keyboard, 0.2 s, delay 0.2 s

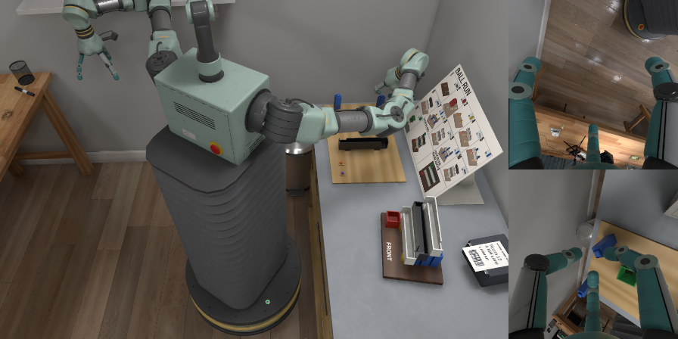R 446 1058 1261, -15 87 47, -33 40 -85, 36, tips 0 -26 146, 22 13 146, -22 13 146. L -642 891 1269, 0 100 0, 81 0 -58, 142, tips 0 82 147, 71 -41 147, -71 -41 147. Base. Camera 1170, -5 77 64, 100 7 0

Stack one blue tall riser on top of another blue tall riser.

R> f15
